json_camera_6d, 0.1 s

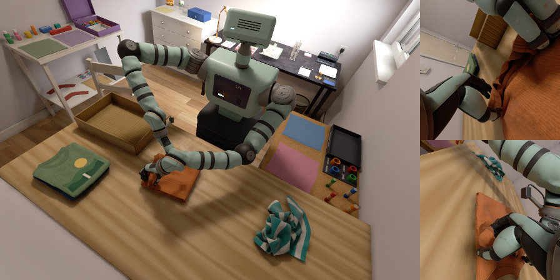R -187 77 921, -12 65 75, 57 66 -49, 31, tips 12 17 105, 18 61 105, 3 61 105. L -249 170 830, -26 81 52, 90 41 -18, 31, tips 12 -17 104, 18 -61 105, 3 -62 105. Base. Camera 794, 12 -65 -75
{"right": {"position": [-0.187, 0.077, 0.921], "rotation": [0.816, -0.365, 0.447, 0.565, 0.664, -0.490], "gripper": 0.031, "thumb": [0.012, 0.017, 0.105], "index": [0.018, 0.061, 0.105], "middle": [0.003, 0.061, 0.105]}, "left": {"position": [-0.249, 0.170, 0.830], "rotation": [0.358, -0.418, 0.835, 0.896, 0.407, -0.180], "gripper": 0.031, "thumb": [0.012, -0.017, 0.104], "index": [0.018, -0.061, 0.105], "middle": [0.003, -0.062, 0.105]}, "base": [0.000, 0.000, 0.000]}

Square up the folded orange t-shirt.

{"right": {"position": [-0.186, 0.074, 0.919], "rotation": [0.817, -0.365, 0.447, 0.565, 0.664, -0.490], "gripper": 0.032, "thumb": [0.012, 0.017, 0.105], "index": [0.018, 0.062, 0.105], "middle": [0.003, 0.062, 0.105]}, "left": {"position": [-0.248, 0.167, 0.827], "rotation": [0.358, -0.418, 0.835, 0.896, 0.407, -0.180], "gripper": 0.032, "thumb": [0.012, -0.017, 0.104], "index": [0.018, -0.062, 0.105], "middle": [0.003, -0.062, 0.105]}, "base": [0.000, 0.000, 0.000]}
